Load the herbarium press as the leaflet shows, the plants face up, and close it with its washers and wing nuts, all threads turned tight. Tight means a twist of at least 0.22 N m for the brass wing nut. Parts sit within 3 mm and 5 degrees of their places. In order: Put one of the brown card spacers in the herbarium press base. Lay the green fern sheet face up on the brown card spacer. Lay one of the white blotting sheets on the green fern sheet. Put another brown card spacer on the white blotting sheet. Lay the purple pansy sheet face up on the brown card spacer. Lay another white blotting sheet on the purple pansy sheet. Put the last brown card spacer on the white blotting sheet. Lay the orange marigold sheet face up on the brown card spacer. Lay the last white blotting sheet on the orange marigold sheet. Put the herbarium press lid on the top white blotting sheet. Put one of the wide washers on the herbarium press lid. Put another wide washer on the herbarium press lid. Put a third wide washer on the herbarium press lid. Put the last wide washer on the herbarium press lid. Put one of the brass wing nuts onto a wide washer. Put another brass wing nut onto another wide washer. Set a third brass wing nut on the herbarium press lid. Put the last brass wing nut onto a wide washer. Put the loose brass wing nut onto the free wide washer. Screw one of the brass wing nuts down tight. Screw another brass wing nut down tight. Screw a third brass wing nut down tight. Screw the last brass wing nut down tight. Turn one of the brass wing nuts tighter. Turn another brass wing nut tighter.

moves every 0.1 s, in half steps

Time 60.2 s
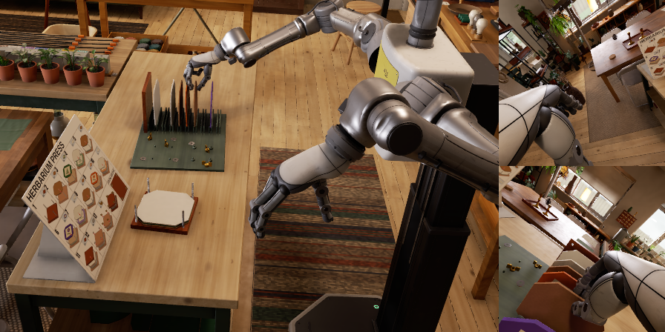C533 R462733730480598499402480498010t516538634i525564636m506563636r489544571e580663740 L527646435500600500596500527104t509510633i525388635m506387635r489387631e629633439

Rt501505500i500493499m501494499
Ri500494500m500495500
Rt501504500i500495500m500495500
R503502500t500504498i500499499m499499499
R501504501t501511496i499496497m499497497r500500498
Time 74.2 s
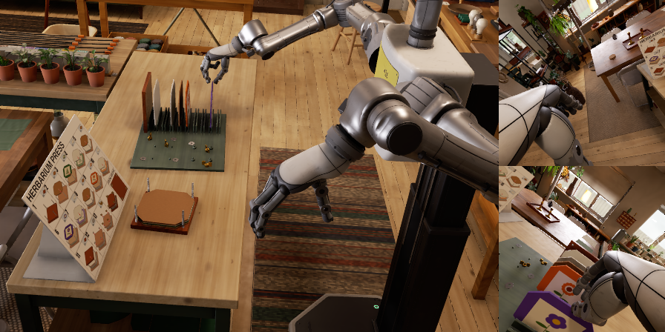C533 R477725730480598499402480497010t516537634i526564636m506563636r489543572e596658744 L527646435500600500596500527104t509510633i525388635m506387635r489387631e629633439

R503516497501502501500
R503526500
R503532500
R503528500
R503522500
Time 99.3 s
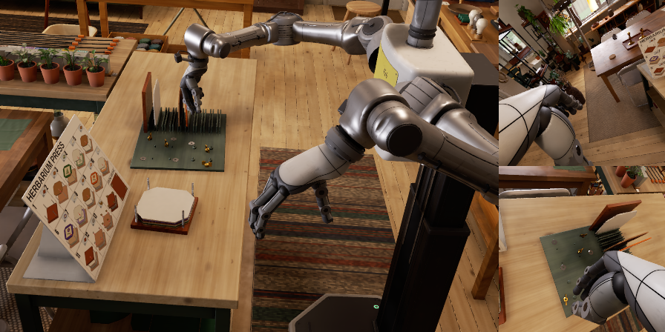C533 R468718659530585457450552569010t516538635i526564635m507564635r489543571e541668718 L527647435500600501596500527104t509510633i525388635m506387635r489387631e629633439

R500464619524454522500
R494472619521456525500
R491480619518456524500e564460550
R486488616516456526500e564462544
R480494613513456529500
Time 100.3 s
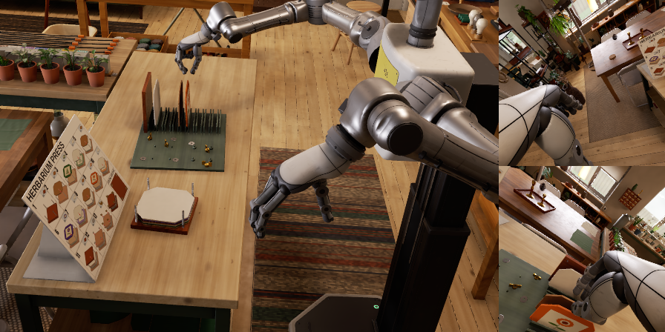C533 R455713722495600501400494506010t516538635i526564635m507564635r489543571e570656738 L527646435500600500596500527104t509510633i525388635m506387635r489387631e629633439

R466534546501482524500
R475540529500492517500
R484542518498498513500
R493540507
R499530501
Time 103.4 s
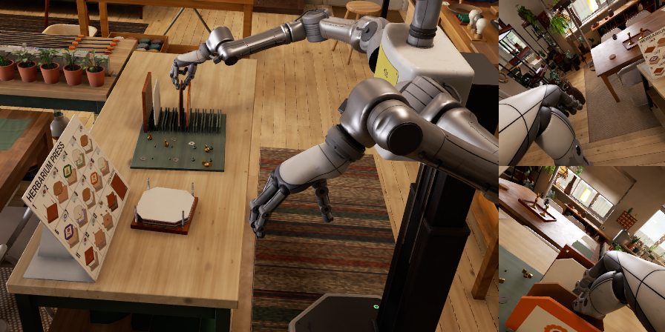C533 R448732729479598499402479497001t517541635i526558636m507558636r489543571e569671735 L527646435500600500596500527104t509510633i525388635m506387635r489387631e629633439

Rt502518493i498494497m499494496r500500497
R500504500t502518493i498492497m499492496r500500497
R503500500t502517493i498491496m499491495r500500497
R503492500t501517494m500491496r500500497
R501476501t501517494r500500497
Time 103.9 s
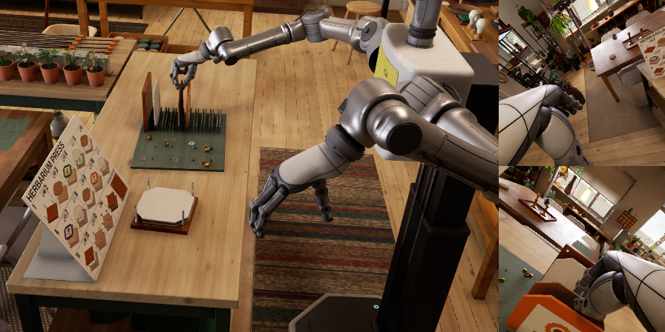C533 R448733729480598499402480497000t517544634i525559635m506559635r489544567e570670735 L527646435500600500596500527104t509510633i525388635m506387635r489387631e629633439

R501452499t501517494i498491497r500501497
R503426500t501517493r500501497e500446511
R503402500t501517494r500501497
R503388500t501517493
R504378499t501517493r500501498
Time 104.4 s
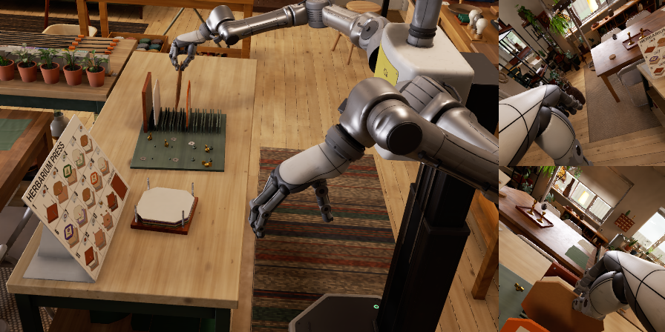C533 R448710729479598500402479498000t517543634i526559636m507558635r489545562e571657738 L527646435500600500596500527104t509510633i525388635m506387635r489387631e629633439

R504378493500504497500t501517493
R503384483499512493500t501517493r500502499
R501404463498524486500t501518493
R501430441496536476500t501518493
R501458422495542469500t501518493
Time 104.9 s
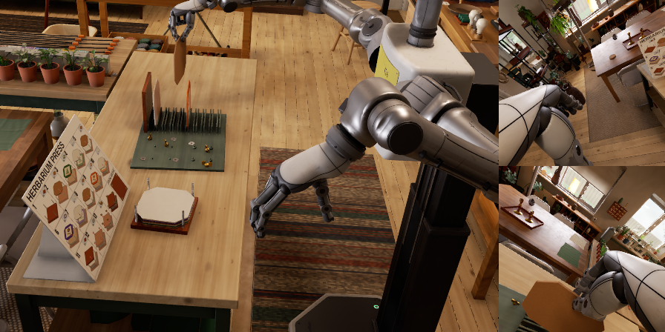C533 R449682722490599501402490515000t517543634i526558636m507558635r489547560e566645737 L527646435500600500596500527104t509510633i525388635m506387635r489387631e629633439

R499480412492544466500t501518493
R500500404488544464500t501518493e405498447 Le497496500
R501516397485544464500t501517493e405504441
R503530393482544467500t501517493e410512434 Le497496500
R503544387480544467500t501517494e420516433
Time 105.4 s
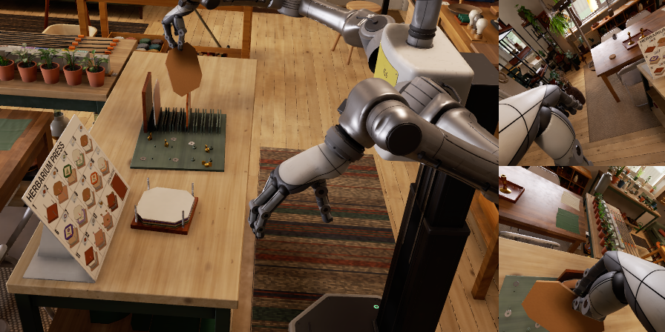C533 R450683695519597486418524552000t517543634i526558635m507558635r489547560e543647723 L527647435500600500596500527104t509510633i525388635m506387635r489387631e629633440

R504554383477544470500t501518494e428528433
R504558383477542473500t501518494e438534435
R506566387474540475500t501518493
R507568388471540478500t501518493
R508572390471542481500t501518493
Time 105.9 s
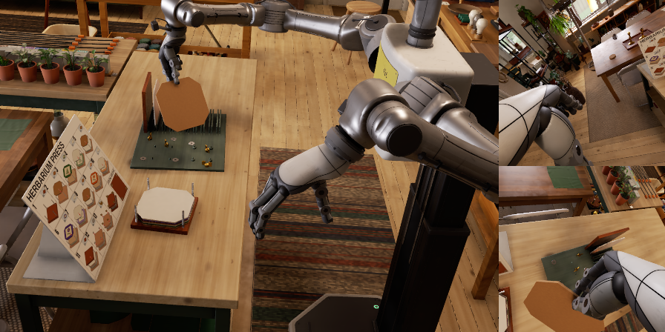C533 R451698661531583454453556569000t517543635i526558636m507558635r489547560e528657707 L527647435500600500596500527104t509510633i525388635m506387635r489387631e630632440

R508572393468542484500t501518493
R508574396465542486500t501518493
R510574397465542489500t501518493
R511570404465544492500t501518493e510568482
R509564411462544495500t501518493e520570489
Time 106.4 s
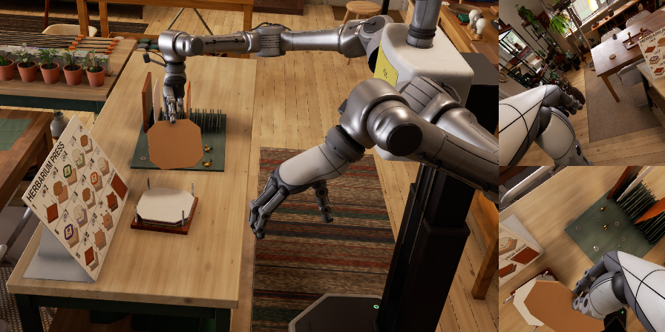C533 R453717630514560421489580559000t517543635i526558636m507558635r489547560e527675699 L527647435500600501596500527104t509510633i525388635m506387635r489387631e630632440

R509560420465542498500t501518493
R509556428472536499500t501518493
R507556444483526502500t501518493
R505560468494514503500t501518493
R503556486t501518493
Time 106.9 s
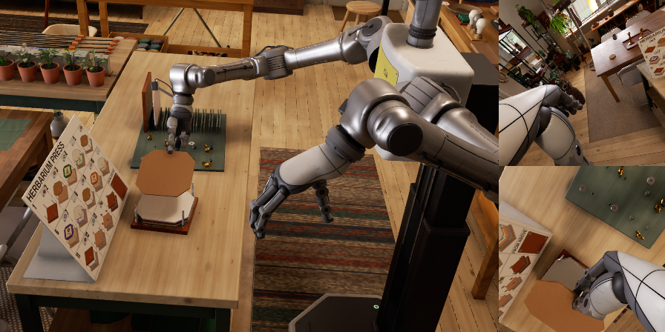C533 R454732612491543410504590542000t517543635i526558636m507558635r489547560e533692695 L527647435500600501596500527104t509510633i525388635m506387635r489387631e630632440

R501546499501502501500t501518493
R500530503t501518493
Rt500518493
Rt500518493
Rt500518493
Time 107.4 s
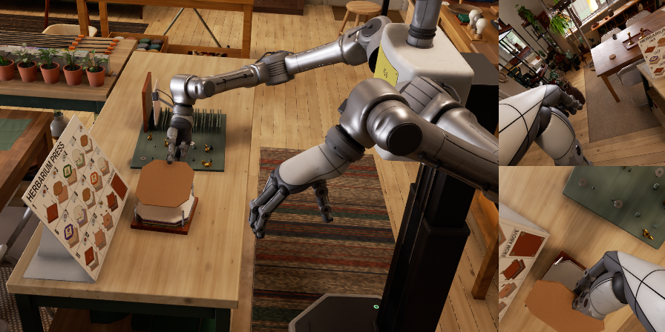C533 R453739611490543410504590543000t517543635i526558636m507558635r489547560e534695693 L527646435500600500596500527104t509510633i525388635m506387635r489387631e630632440

Rt500518493
Rt500518493
Rt500518493
R503502503t500518493
R504500504t500518493m499493497
Rt500518493
Rt500518493
R500502503t500517493
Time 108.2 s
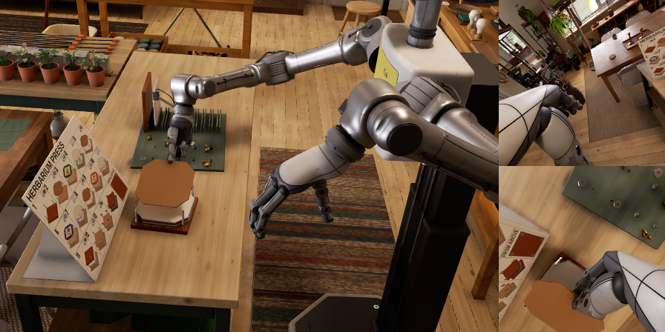C533 R454739612490543410504590543000t517543635i526558636m507558635r489547560e534695693 L527647435500600500596500527104t509510633i525388635m506387635r489387631e630632440

R500504503t500517493
R501514501503498500500t500517493
R501526504504498499500t500518494
R500540506507498499500t500518494
R500552506510498499500t500518494i498492497
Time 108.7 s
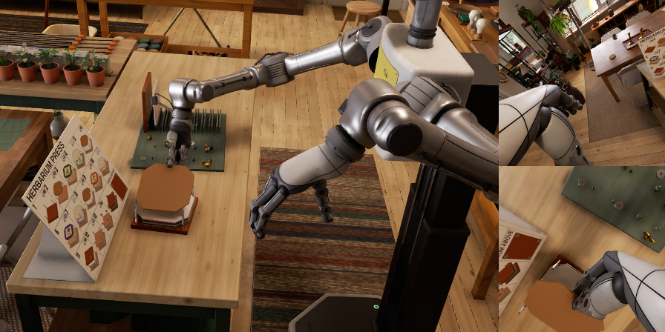C533 R453744612492546412504589546000t517543635i526558636m507558635r489547560e533696691 L527647435500600500596500527104t509510633i525388635m506387635r489387631e630632440

R501554504510500499500t500518493
R503550503511500500500t500518493
R501546501513500499500t500517493
R501540504513500499500t500517493
R501528504t500516493m499491495
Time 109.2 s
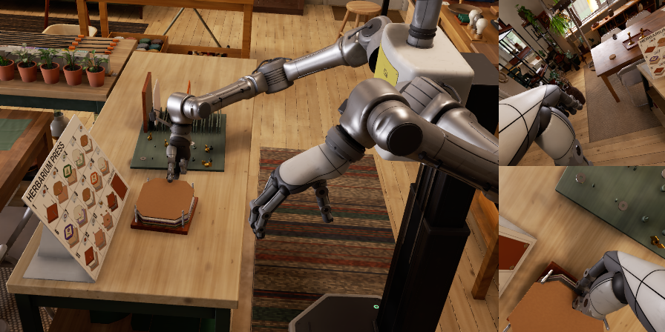C533 R453757613493555417505583555000t517544634i525559636m507559636r489547560e532699686 L527647435500600500596500527104t509510633i525388635m506387635r489387631e630632440

R503516506503500500500t500516494
Rt499516494i498490496
Rt499516494
Rt499516494
Rt499516494
Rt499512496i499493497m499493496
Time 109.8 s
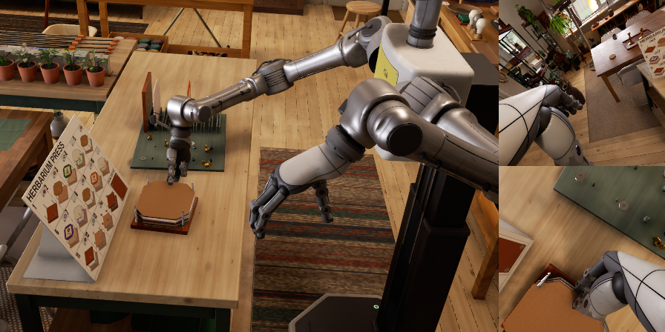C533 R453759613493556418505583556000t517543634i526559636m508559636r489547560e533700686 L527647435500600500596500527104t509510633i525388635m506387635r489387631e630632440

R501500504t500504499i500498499m500497499
R504500507t500499500i499500500m500501500
R505502511501502501500i499500500
R504504516t500499500i500501500e498492510
R505504517500502500500i500501500m500501500
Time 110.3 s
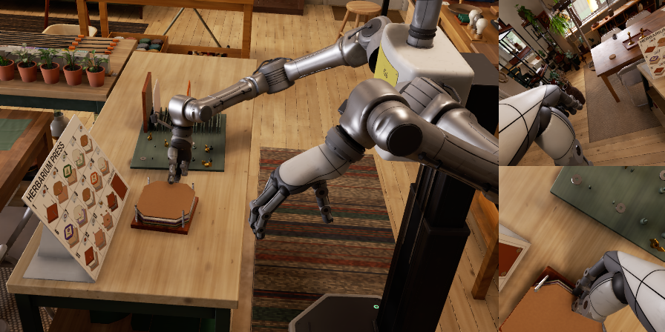C533 R453760616492557418505582556004t517540635i526561636m508561636r489547560e533699687 L527647435500600501596500527104t509510633i525388635m506387635r489387631e630632440

R504504516500502500500t500499500i500503500m500503500
Ri500503500
R501502501t500498500r500498503
R502502496i500500499m499501499r500499505
R502502490500502500500m499500499r500499506
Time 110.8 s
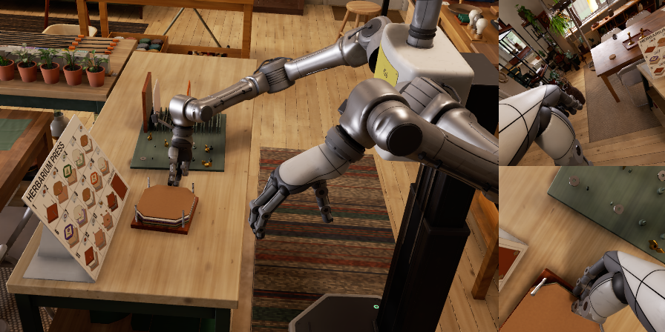C533 R454760616491557418506582557009t517539635i526563635m507564636r489546564e534699688 L527647435500600501596500527104t509510633i525388635m506387635r489387631e630632440

R500502489t500499500r500499506
R500502489500500500500r500499505
R500500492r500498504
R502498496r500499502
R504492507
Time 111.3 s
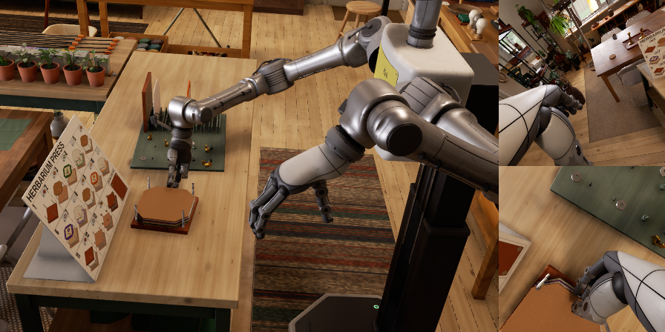C533 R453760614491557418506582557009t516538635i525563635m507564635r489543571e533700686 L527647435500600500596500527104t509510633i525388635m506387635r489387631e630632440

R504482516
R504464516
R504450513
R503454511
R501466507
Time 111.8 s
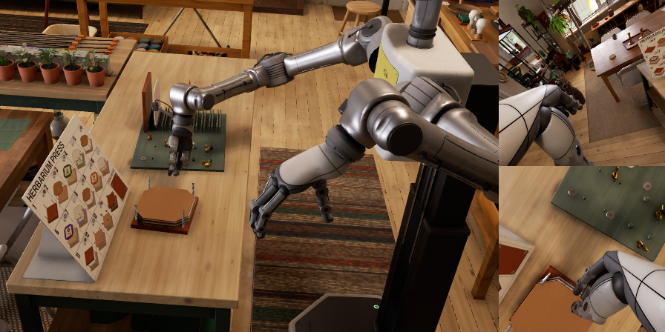C533 R454750617491557418506582557009t516538635i525563635m507564635r489543571e533696691 L527646435500600500596500527104t509510633i525388635m506387635r489387631e630632440

R501482504
Rr500500501
hold
hold
R510478513500488500500t500499500
R518454530500474500500
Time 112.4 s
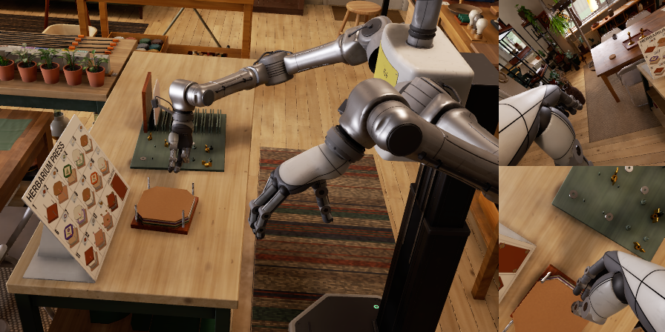C533 R454748617492557418506582557009t516538635i525563635m507564635r489543572e533694693 L527647435500600500596500527104t509510633i525388635m506387635r489387631e630632440

R524430557501460501500
R529418577503448500500
R529418588510444502500
R525426593520446506500
R519434595527450511500
